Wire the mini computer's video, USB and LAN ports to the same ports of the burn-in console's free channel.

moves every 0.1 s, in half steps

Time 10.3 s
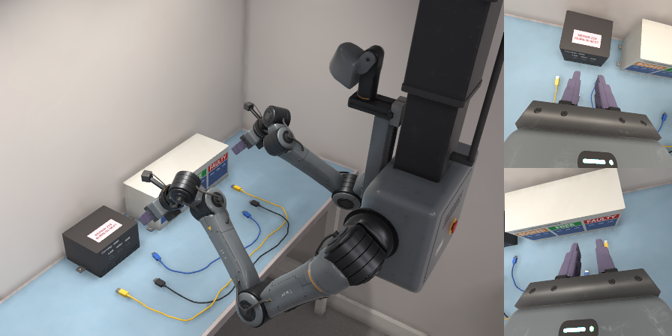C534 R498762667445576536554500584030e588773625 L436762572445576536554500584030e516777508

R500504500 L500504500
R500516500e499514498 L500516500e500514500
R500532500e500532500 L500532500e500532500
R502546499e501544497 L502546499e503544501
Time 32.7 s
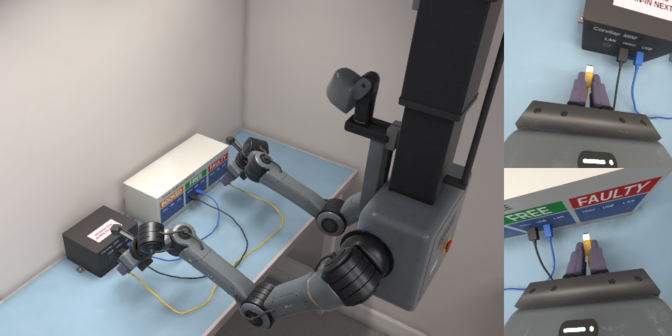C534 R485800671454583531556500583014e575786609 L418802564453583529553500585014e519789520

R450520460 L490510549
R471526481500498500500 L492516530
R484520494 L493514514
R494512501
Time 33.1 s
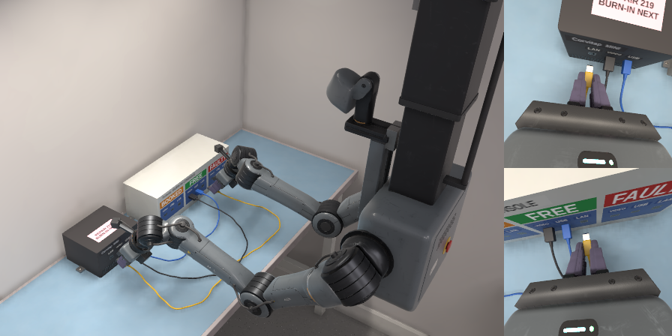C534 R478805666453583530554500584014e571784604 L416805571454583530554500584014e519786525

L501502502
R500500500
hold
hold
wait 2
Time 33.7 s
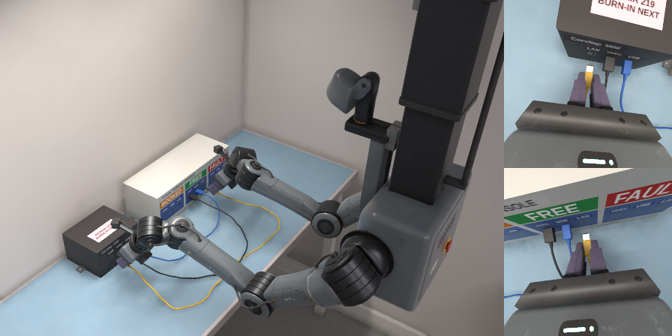C534 R477805666453583530554500584014e571784604 L416805571453583530554500584014e519786525

R487500511501500502500 L484500508501500502500
R474502519502500504500 L472502516502500504500
R473500517 L475500517
R482498513 L481498511501500502500
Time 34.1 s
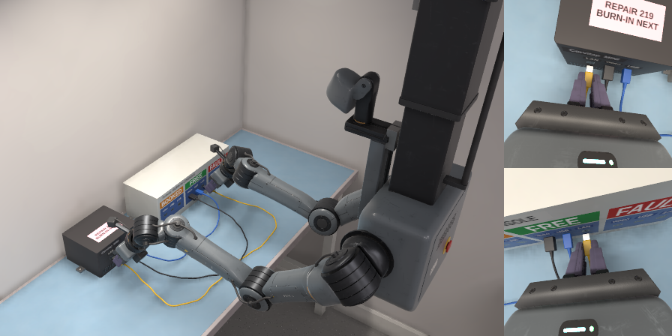C534 R473806669452582531554500584014e568781604 L412806574452582531554500584014e517783528

R480494514502500504500 L478492515504500503500
R468486522505500506500 L468488522504500505500e483476510
R457480530505500506500 L456480528503500507500
R449474533506500508500 L448474531504500509500
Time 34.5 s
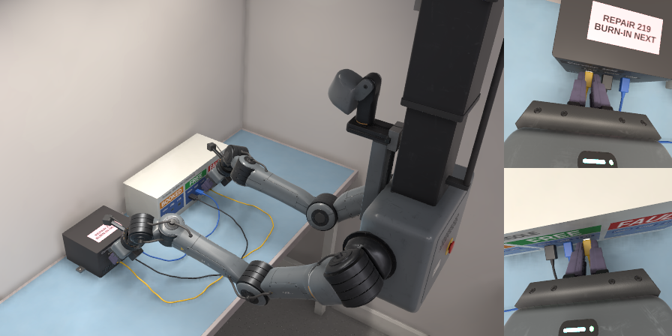C534 R470806671452582531554500584014e565776606 L409806576452582532554499584014e514777530

R453472531 L452474530505500511500
hold
hold
R472482520506500508500 L471484518503500507500
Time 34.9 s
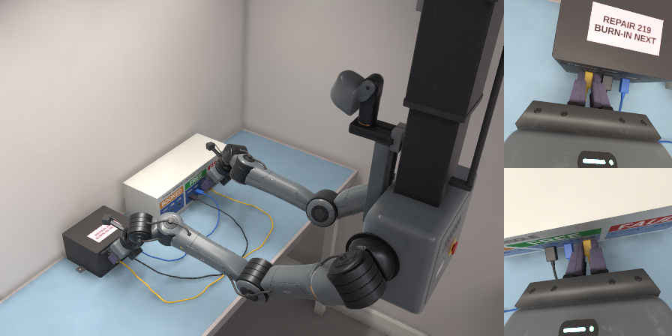C534 R470806671453583531555500584014e563773607 L408805576453582531554499584014e512775530

R486492509504500505500 L486492509501500506500
R496496502504500503500 L496498502500500504500
R503500496501500502500e515520495 L502502499500500500500
R503502496 L502502499
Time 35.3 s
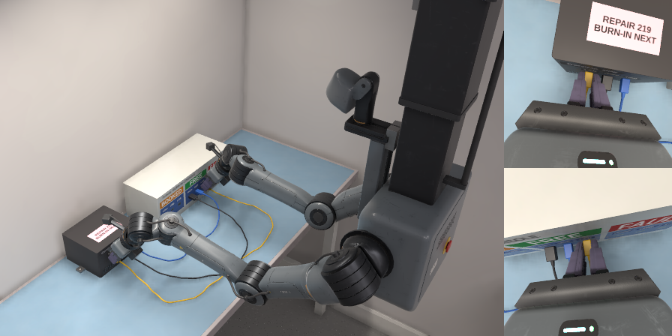C534 R470805671453582531555500584014e566777605 L408805576452583531554500584014e515779529

L502502499
hold
hold
R503502496500500500510 L504502498500500500510
R503502496500500500508 L504502498500500500508
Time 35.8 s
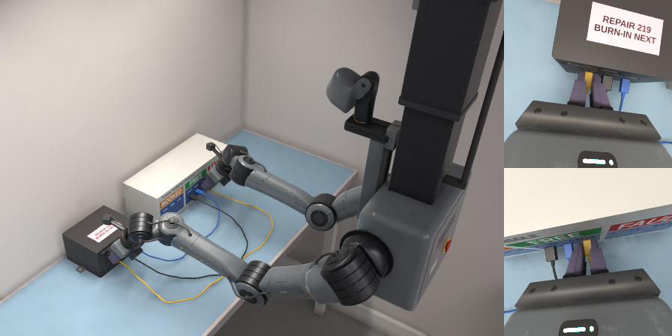C534 R470806671452582531555500584014e566778605 L408805576452582531554500584014e515780529

hold
hold
hold
R502500499
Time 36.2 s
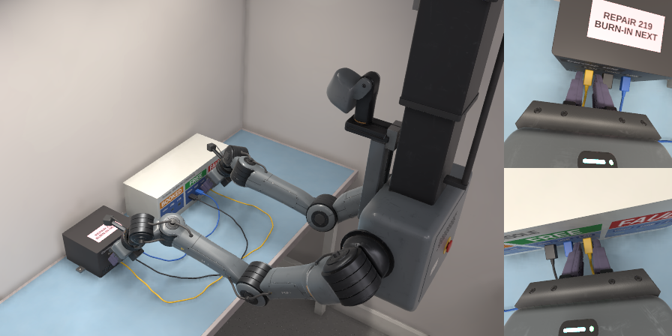C534 R471806670452582531555500584022e566778605 L409806576452582531554500584022e515780529

R500496500 L500496500
R504482498 L503484496
R509466496 L508468494
R522452490 L518452487501500502500
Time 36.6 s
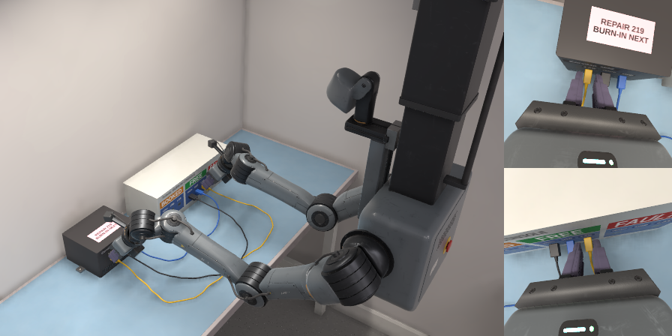C534 R472801670452582531555500584022e567778605 L410801575452582531554500584022e515780528

R533442482501500502538 L530440479502500504538
R548434470504500505500 L549436468504500505500
R560432463506500508500 L559432461505500506500
R557444462503500507500 L558444463505500506500
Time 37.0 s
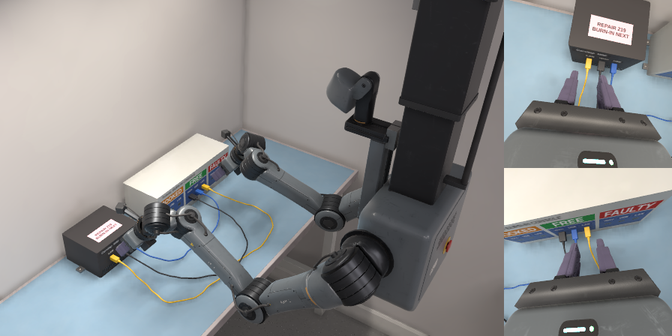C534 R483786663448578534555500584040e574784612 L421786568448579533554500584044e516786520

R545460469503498505500 L546458471505500506500
R531476481 L530474484
R518486487501500502500 L517486490501502502500
L508494494
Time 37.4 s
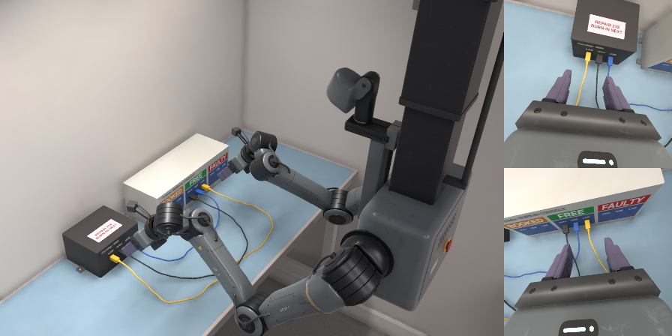C534 R489781659446577535554500584060e581786622 L427781564446577535555500584060e515790512

L501498497500500500500
R500500500
hold
hold
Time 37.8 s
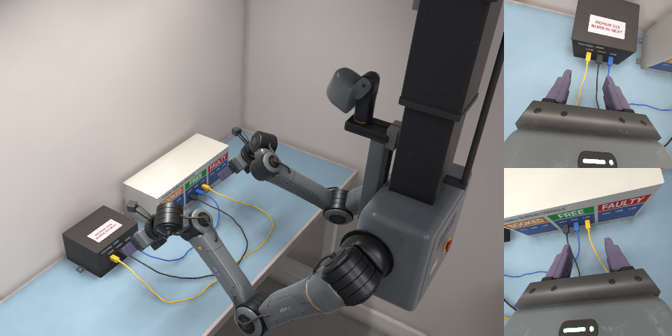C534 R489781659446576535554500584060e582786622 L427781564446576535555500584060e515790511

hold
hold
hold
hold
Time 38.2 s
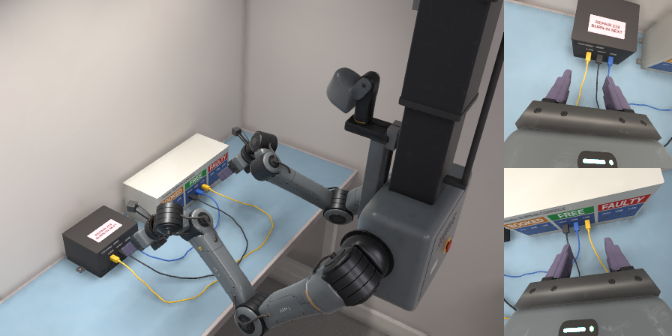C534 R489781659446577535554500584060e582786622 L427781564446577535555500584060e515790511

hold
hold
hold
hold
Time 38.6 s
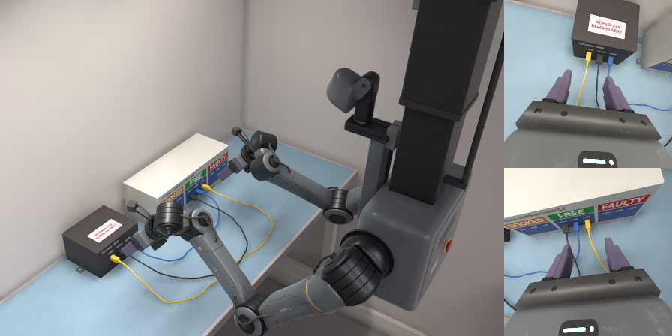C534 R489781659446577535554500584060e582786622 L427781564446577535555500584060e515790511

done
